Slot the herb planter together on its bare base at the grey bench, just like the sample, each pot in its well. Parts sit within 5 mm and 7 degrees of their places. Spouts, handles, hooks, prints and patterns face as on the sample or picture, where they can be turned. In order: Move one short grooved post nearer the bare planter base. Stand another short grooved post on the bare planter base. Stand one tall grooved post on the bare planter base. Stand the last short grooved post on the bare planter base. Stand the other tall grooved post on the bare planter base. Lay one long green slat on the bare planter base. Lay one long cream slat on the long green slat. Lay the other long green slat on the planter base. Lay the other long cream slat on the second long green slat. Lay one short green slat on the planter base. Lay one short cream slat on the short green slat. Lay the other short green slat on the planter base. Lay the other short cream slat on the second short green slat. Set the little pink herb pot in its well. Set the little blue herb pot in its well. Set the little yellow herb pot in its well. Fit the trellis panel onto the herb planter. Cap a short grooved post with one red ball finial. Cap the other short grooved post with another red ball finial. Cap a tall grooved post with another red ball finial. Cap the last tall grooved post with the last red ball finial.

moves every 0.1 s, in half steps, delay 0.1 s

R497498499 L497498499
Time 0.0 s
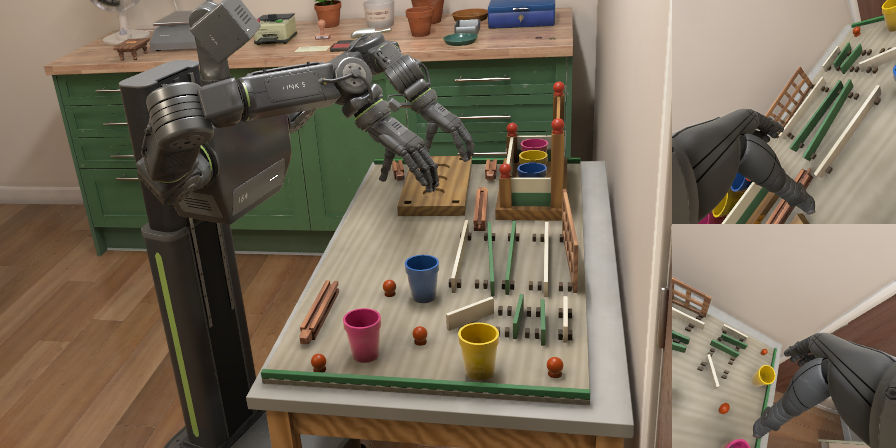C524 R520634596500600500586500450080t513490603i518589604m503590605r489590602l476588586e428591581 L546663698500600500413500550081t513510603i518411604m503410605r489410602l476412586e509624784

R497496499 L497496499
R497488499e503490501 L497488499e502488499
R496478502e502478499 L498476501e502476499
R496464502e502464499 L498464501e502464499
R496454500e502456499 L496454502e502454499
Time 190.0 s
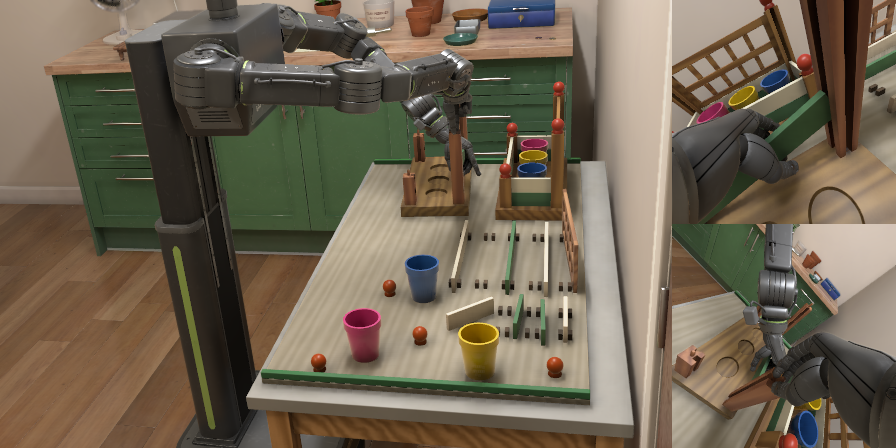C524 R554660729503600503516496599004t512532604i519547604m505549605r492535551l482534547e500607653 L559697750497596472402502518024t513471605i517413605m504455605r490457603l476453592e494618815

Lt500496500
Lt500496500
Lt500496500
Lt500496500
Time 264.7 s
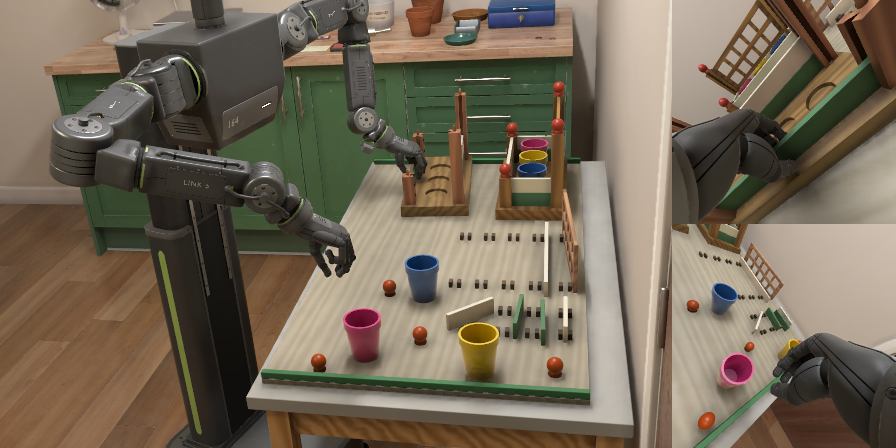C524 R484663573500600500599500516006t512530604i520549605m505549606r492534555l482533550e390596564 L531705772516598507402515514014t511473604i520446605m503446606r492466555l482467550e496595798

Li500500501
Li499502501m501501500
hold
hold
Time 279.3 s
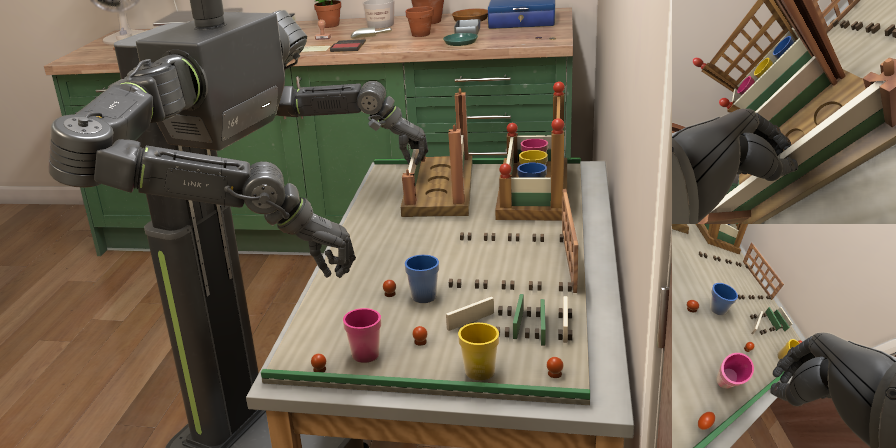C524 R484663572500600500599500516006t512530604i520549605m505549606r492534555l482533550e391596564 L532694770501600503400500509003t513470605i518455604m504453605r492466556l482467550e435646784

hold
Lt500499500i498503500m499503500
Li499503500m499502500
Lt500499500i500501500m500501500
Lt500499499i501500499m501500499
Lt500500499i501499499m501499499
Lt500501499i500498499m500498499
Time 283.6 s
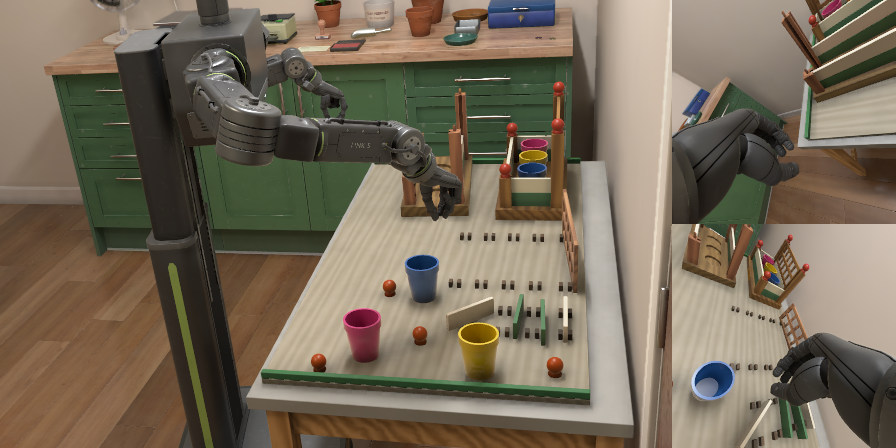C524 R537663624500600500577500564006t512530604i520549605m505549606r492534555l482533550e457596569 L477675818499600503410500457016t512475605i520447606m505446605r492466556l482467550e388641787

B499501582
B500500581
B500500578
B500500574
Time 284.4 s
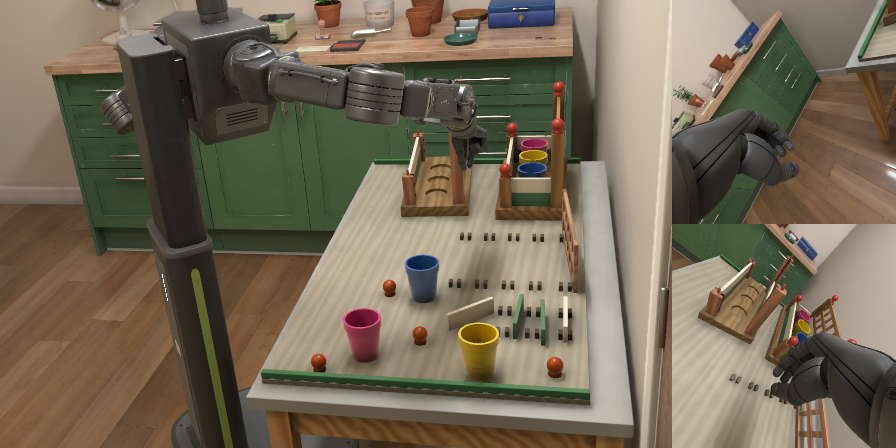C524 R555663686500600500540500592006t512530604i520549605m505549606r492534555l482533550e511596603 L415675833498600502438500421016t512475605i520447606m505446605r492466556l482467550e347641763

B500500541
B500500533
B500500525
B500500515
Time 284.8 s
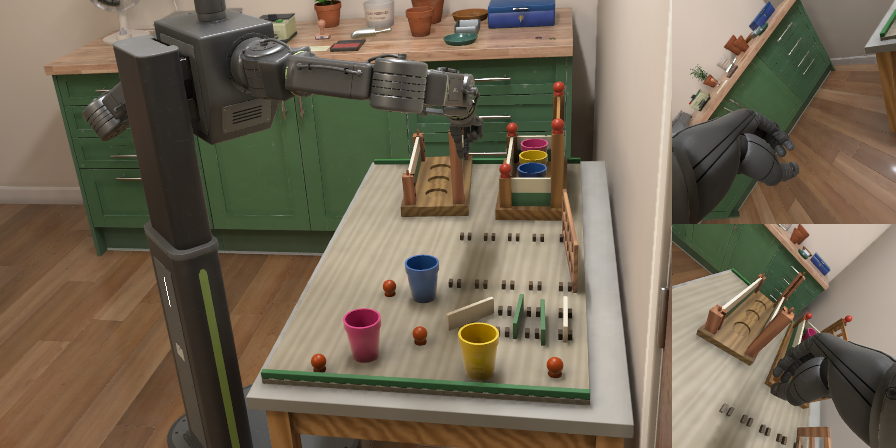C524 R555663700500600500530500595006t512530604i520549605m505549606r492534555l482533550e520596614 L401675832498600502447500415016t512475605i520447606m505446605r492466556l482467550e340641756

B500500506
hold
hold
R503506479500508500500t500497500i500503500m500503500
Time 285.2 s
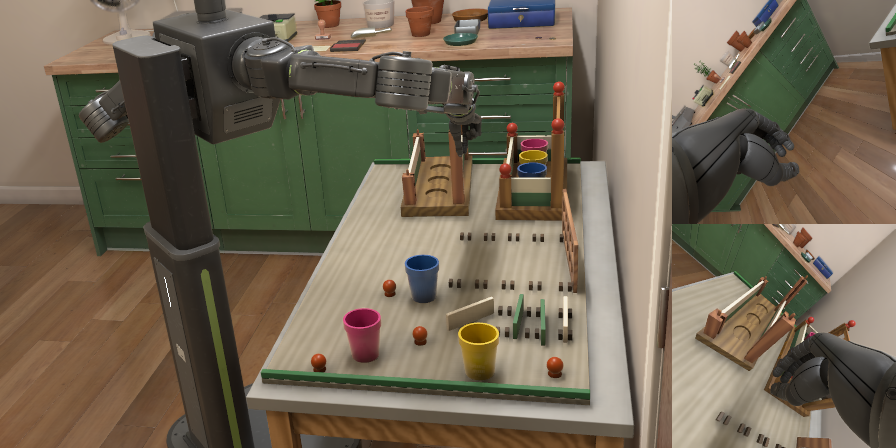C524 R555663702500600500529500596006t512530604i520549605m505549606r492534555l482533550e521596615 L399675832498600502448500415016t512475605i520447606m505446605r492466556l482467550e340641755

R507514459500516500500
R514522430500528500500t500497500i500503500
R519530407500536500500
R522534395500540500500
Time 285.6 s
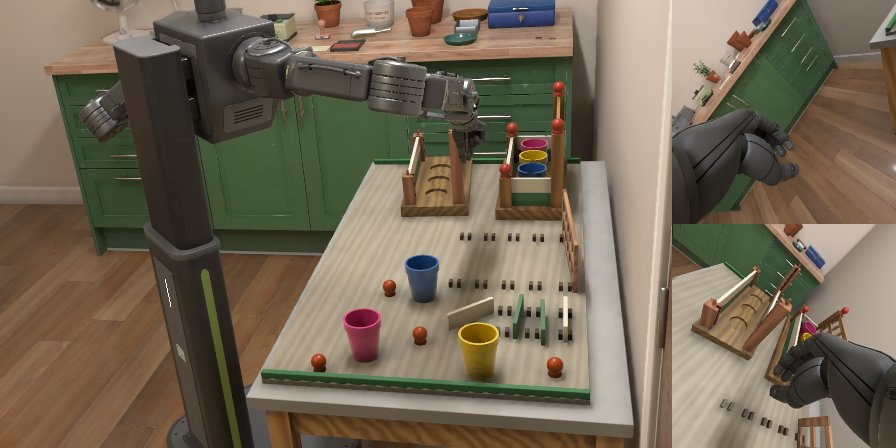C524 R557666694500600500540500592012t512527604i520552605m505552606r492534555l482533550e518597611 L399675832498600502448500415016t512475605i520447606m505446605r492466556l482467550e340641755

R524536390500542500500
R524536390500544500500
R524536390499544498500
R525536392499544498500
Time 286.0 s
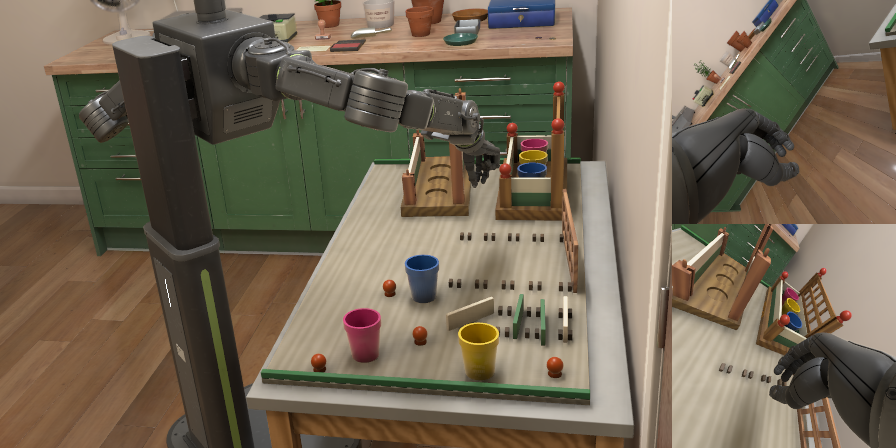C524 R561673674500600501562500578012t512527604i520552605m505552606r492534555l482533550e508599601 L399675832498600502448500415016t512475605i520447606m505446605r492466556l482467550e340641755

R525538392498542501500
R525536392498542501500
R525536392500544500500
R524536390499544498500e471504485
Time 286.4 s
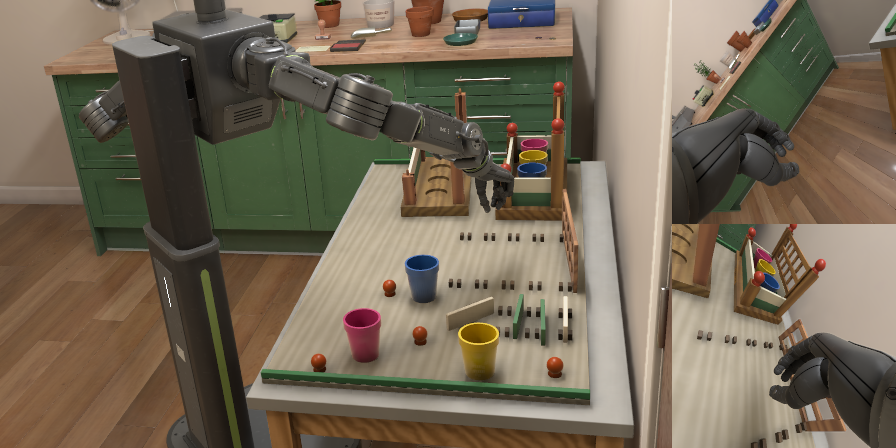C524 R566679655500600500581500559012t512527604i520552605m505552606r492534555l482533550e501599596 L399675832498600502448500415016t512475605i520447606m505446605r492466556l482467550e340641755

R524536390499544498500e476508487
R525536392497542499500e485504492
R525536392498544501500
R525536392498544501500
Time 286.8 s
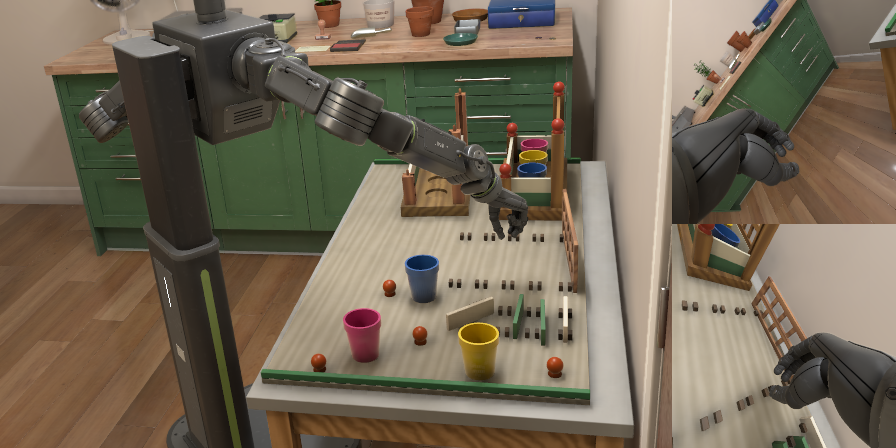C524 R570687633500600500595500532012t512527604i520552605m505552606r492534555l482533550e497600594 L399675832498600502448501415016t512475605i520447606m505446605r492466556l482467550e340641755

R525536392500544500500
R525536392499542498500
R525536392499542498500e523500511
R525534392497544499500e531502519
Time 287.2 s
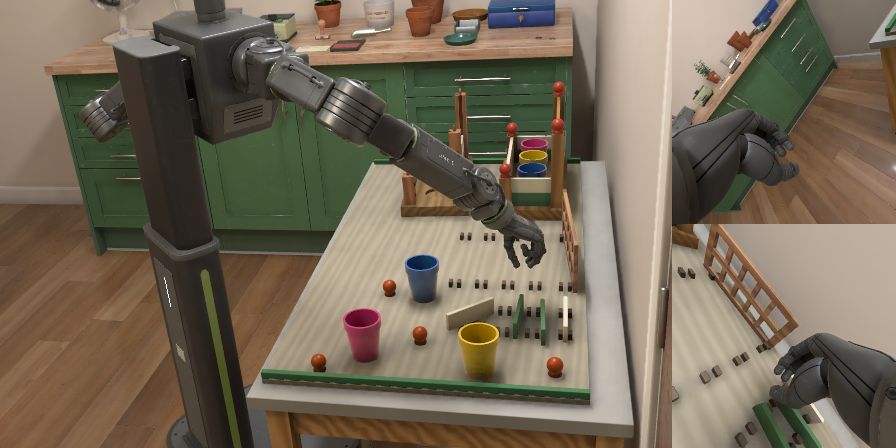C524 R574693615500600501600500509012t512527604i520552605m505552606r492534555l482533550e498600594 L399675832498600502448500415016t512475605i520447606m505446605r492466556l482467550e340641755

R523532397498542501500e534506522
R520526416498534501500e532508522
R515520438499526498500e526510519
R510510465499516498500
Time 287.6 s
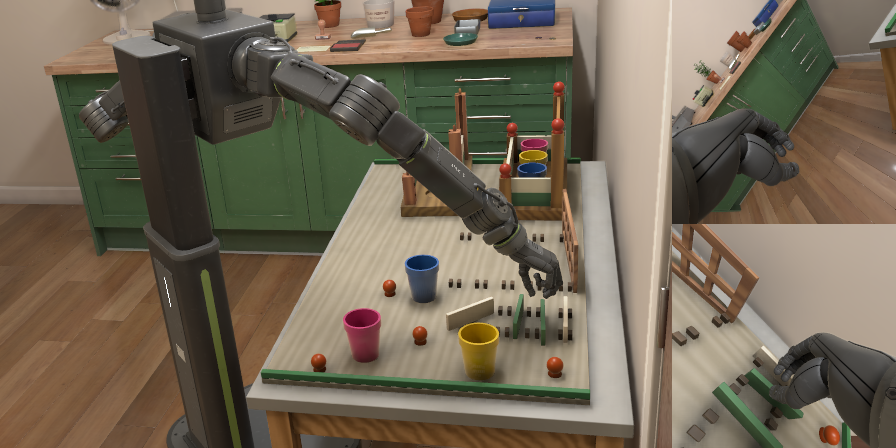C524 R578699597500600501599500484012t512527604i520552605m505552606r492534555l482533550e504601598 L399675832498600502448501415016t512475605i520447606m505446605r492466556l482467550e340641755

hold
R501498497
hold
hold
hold
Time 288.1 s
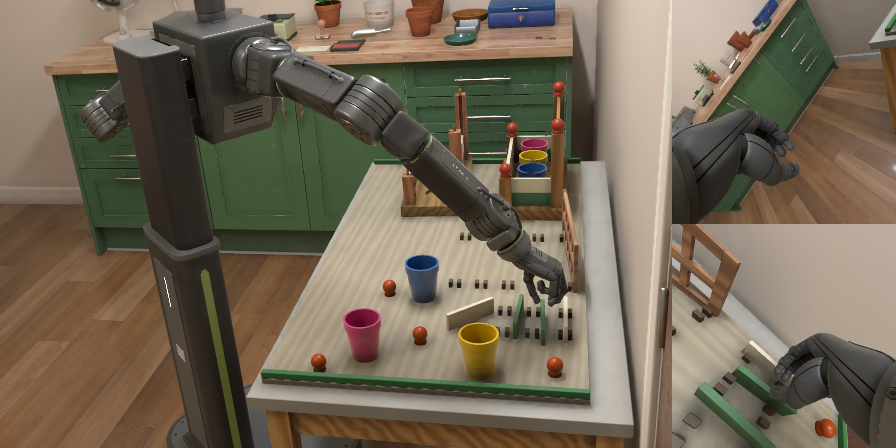C524 R579700595500600500598500480012t512527604i520552605m505552606r492534555l482533550e505602599 L399675832498600502448500415016t512475605i520447606m505446605r492466556l482467550e340641755

hold
R500500504
hold
hold
hold
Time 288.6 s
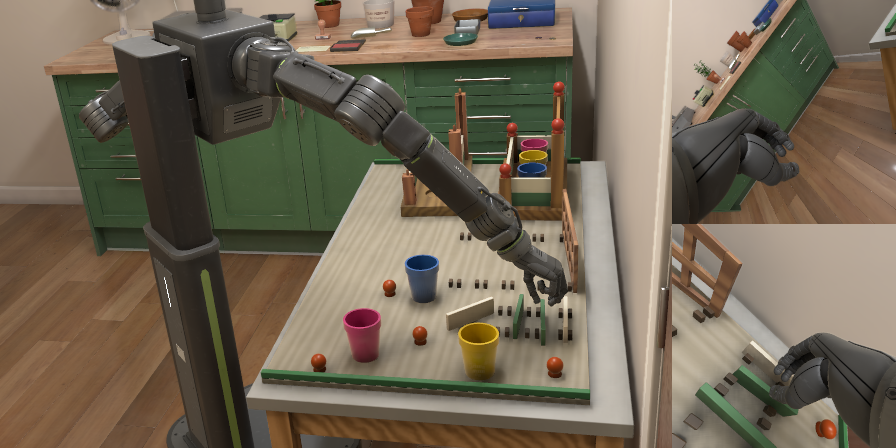C524 R579700595500600500598500481012t512527604i520552605m505552606r492534555l482533550e505602599 L399675832498600502448500415016t512475605i520447606m505446605r492466556l482467550e340641755

R500498500
hold
R500502500
R498518501
R497536503498500501500
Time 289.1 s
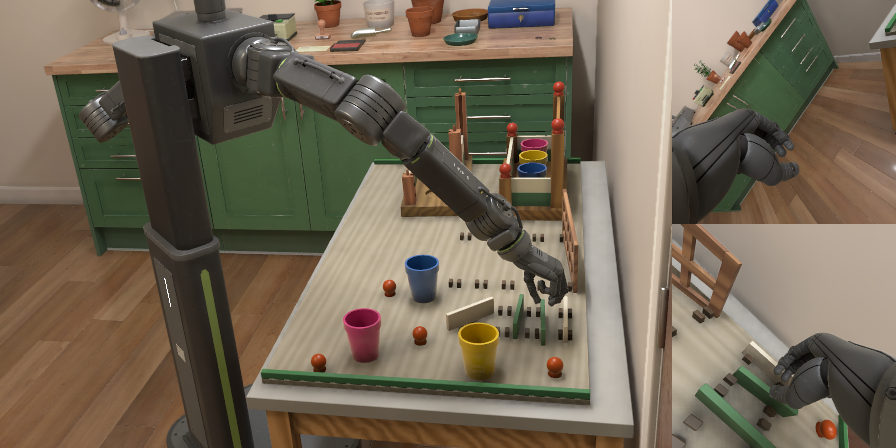C524 R579700595500600500598500481012t512527604i520552605m505552606r492534555l482533550e505602599 L399675832498600502448501415016t512475605i520447606m505446605r492466556l482467550e340641755

R497546503
R497544503
R498530501
hold
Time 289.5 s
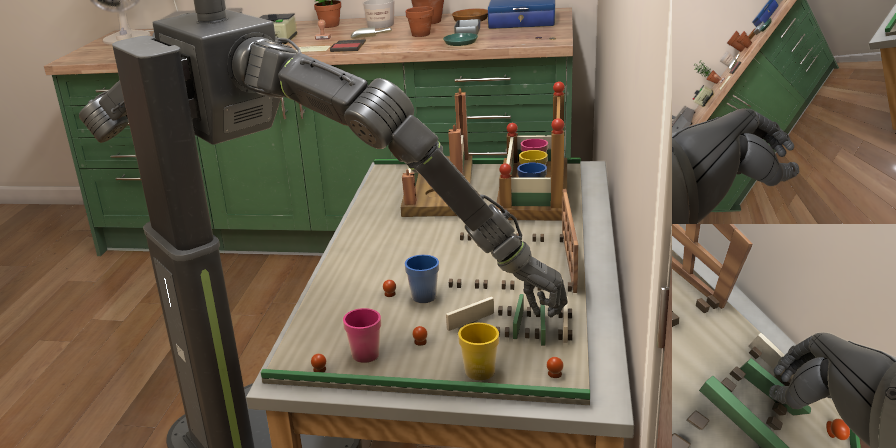C524 R579708595500600499598500481012t512527604i520552605m505552606r492534555l482533550e510607604 L399675832498600502448500415016t512475605i520447606m505446605r492466556l482467550e340641755

hold
R498498501500500500500
hold
hold
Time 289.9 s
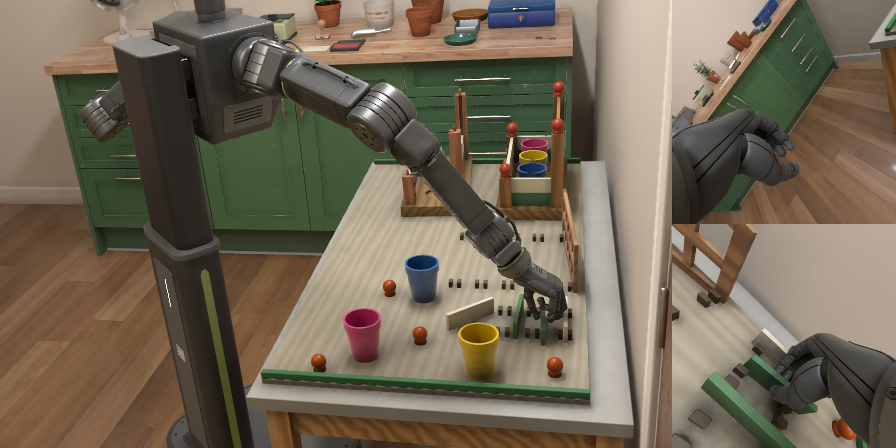C524 R579709595500600500598500481012t512527604i520552605m505552606r492534555l482533550e510607604 L399675832498600502448500415016t512475605i520447606m505446605r492466556l482467550e340641755

Rt501504500i498494500m498494500
Ri498491499
hold
Rt500503500i499495499m500497499
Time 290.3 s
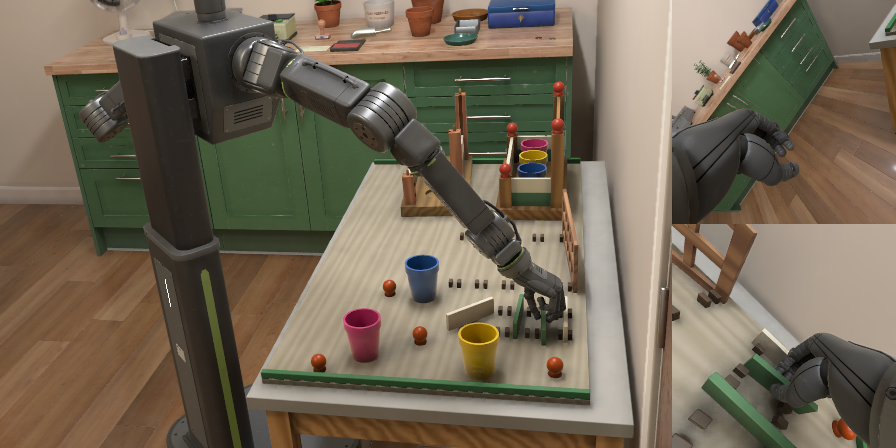C524 R579709595500600500598500481006t513529605i518547605m504547606r492534555l482533550e510607604 L399675832498600502448500415016t512475605i520447606m505446605r492466556l482467550e340641755

Rt500505499i499494498m500497498
Rt501508499i499492497m500496498
Rt501510498i499491496
Rt501513497i499490496
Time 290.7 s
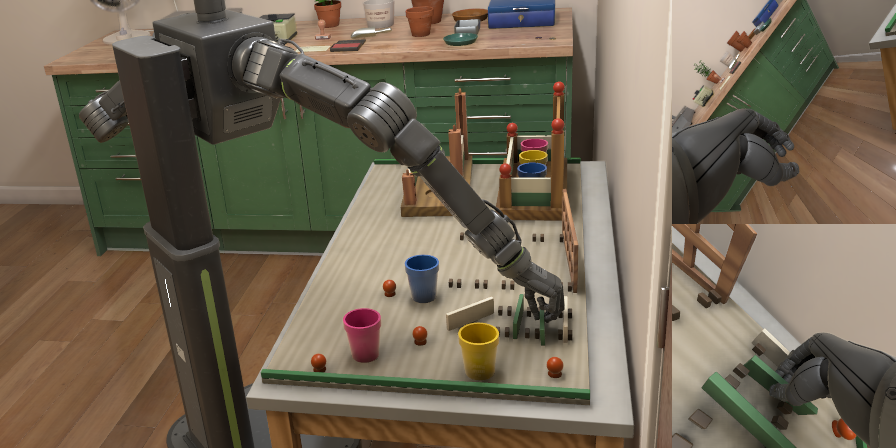C524 R579709595500600500598500481004t512528605i517545605m503545605r492534555l482533550e510607604 L399675832498600502448500415016t512475605i520447606m505446605r492466556l482467550e340641755

Rt502515495i500490495
Rt502517493i500489495m500498500
hold
hold
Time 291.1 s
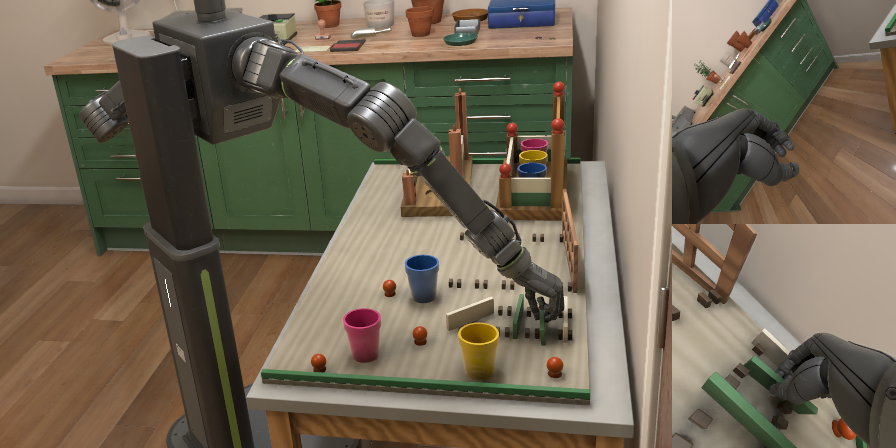C524 R579709595500600500598500481003t513529605i518544605m503545605r492534555l482533550e510607604 L399675832498600502448500415016t512475605i520447606m505446605r492466556l482467550e340641755

Rt499502499i500499499m500500499
R498496501t499503499i500498499
R498478501t500505499i499496499m501500498
R498460501t500508498i499494498m501499498
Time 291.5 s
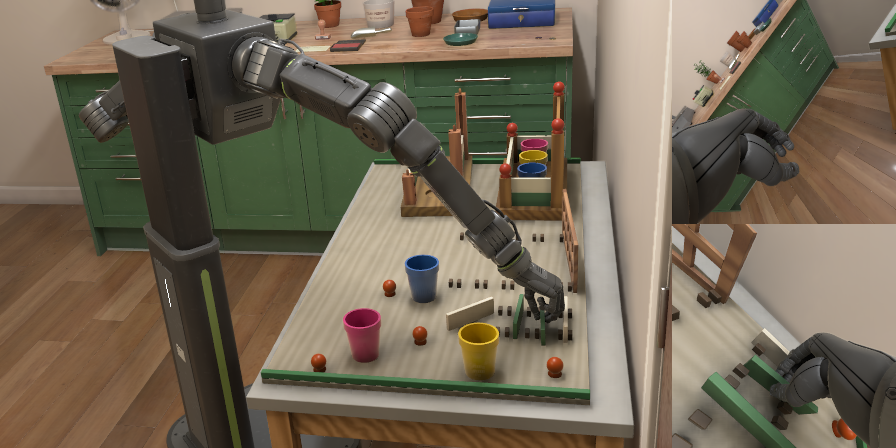C524 R579709595500600500598500481005t512528605i518546605m503546605r492534555l482533550e510606604 L399675832498600502448500415016t512475605i520447606m505446605r492466556l482467550e340641755

R498446501t501510498i499492497m501498499
R496444502t501512498i500491497m500497500
R496460502
hold
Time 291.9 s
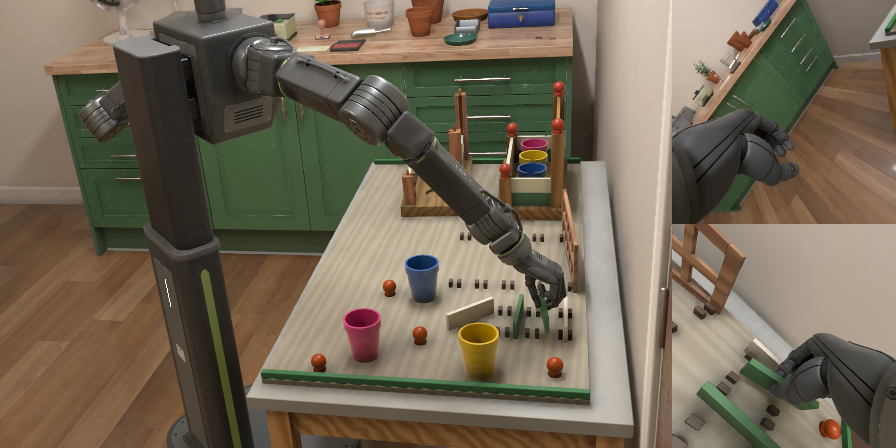C524 R579700595500600500598500480004t512529606i518544605m504547605r492534555l482533550e505601599 L399675832498600502448500415016t512475605i520447606m505446605r492466556l482467550e340641755

R500494500
R500498500
hold
R498494501
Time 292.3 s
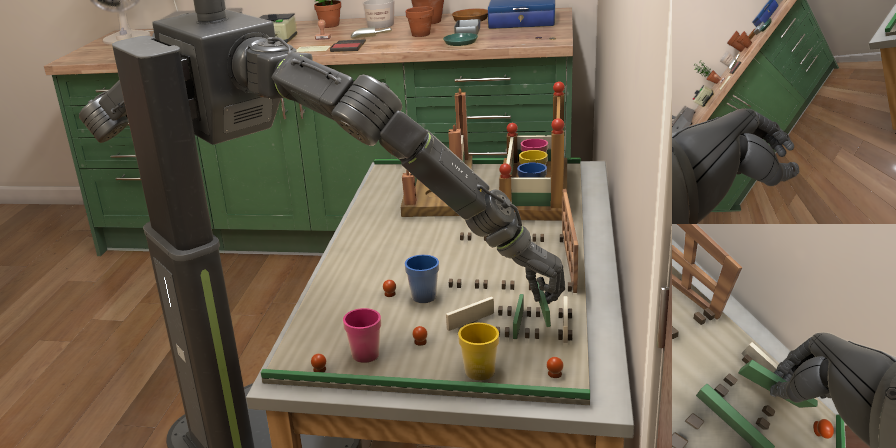C524 R579698596500600500598500481004t511529606i518544605m504547606r492534555l482533550e504601598 L399675832498600502448500415016t512475605i520447606m505446605r492466556l482467550e340641755

R495476509500494500500
R493452519500488500500
R489420534501478502500
R484398547501470502500
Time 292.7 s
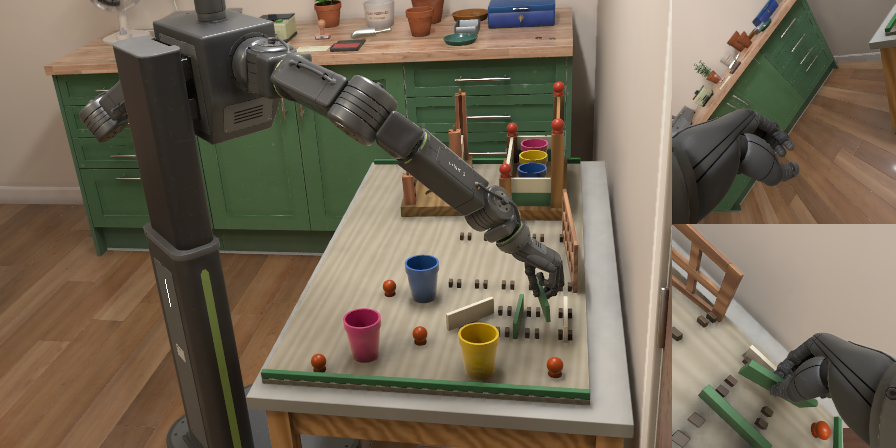C524 R578693597500600499599500485004t511529606i518544605m504547606r492534555l482533550e498600594 L399675832498600502448500415016t512475605i520447606m505446605r492466556l482467550e340641755

R480388562501466502500
R477390574501464502500
R474400587501464502500
R472410597501466502500
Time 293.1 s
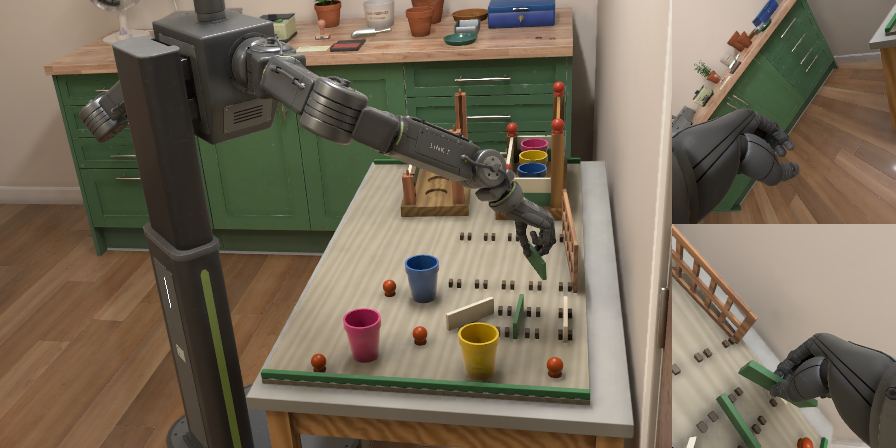C524 R576677606499600499600501502004t511529606i518544605m504547606r492534555l482533550e489597590 L399675832498600502448501415016t512475605i520447606m505446605r492466556l482467550e340641755

R470422606501466502500
R468430612499466503500
R466440617499464503500
R465448620499466503500
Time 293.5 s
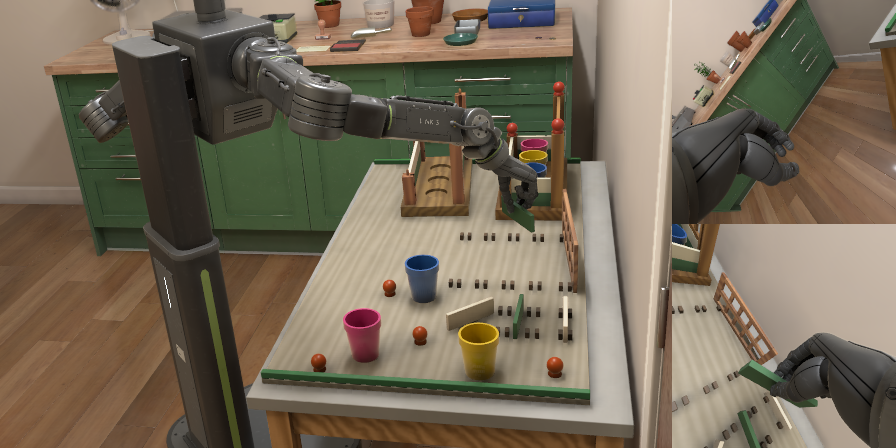C524 R571662624498600499597502523004t511529606i518544605m504547606r492534555l482533550e485595588 L399675832498600502448501415016t512475605i520447606m505446605r492466556l482467550e340641755

R465458624501466502500
R463464625501466502500
R462470628501466502500
R462474628499466503500
